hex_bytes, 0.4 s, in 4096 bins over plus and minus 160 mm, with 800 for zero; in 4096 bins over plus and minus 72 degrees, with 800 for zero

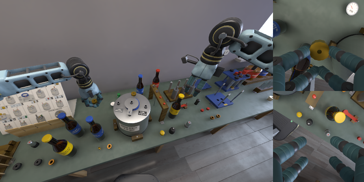R 253 299 312, 0 100 0, 65 0 76, 35, tips 18 -26 131, 19 26 131, -19 26 131, -19 -26 131. L -227 422 327, -1 100 1, 81 0 59, 22, tips 18 20 130, 19 -18 130, -19 -5 130, -19 5 130. Base. Head 0 45. Camera 1370, 0 71 70, 100 0 0

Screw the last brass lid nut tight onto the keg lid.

7FD802801800800800B0980080080080080080080080080080080080044EACC67A7FF7FC97BEFC800800800800800800800800800800800800800800800800800
